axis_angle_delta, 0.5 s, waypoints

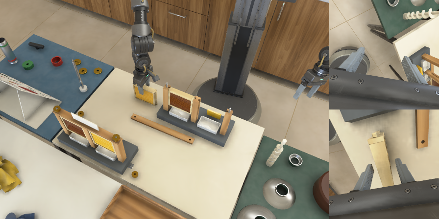R 554 -431 102, 0 0 -100, 98 -21 0, 51. L 471 296 189, 33 -19 -93, 58 -73 36, 86. Base. Camera 1404 -72 1210, -55 -17 -82, -28 96 -1

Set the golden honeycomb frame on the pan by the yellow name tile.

right position: 0.0 0.0 0.0; gripper: 2.0
left position: 0.0 0.0 0.0
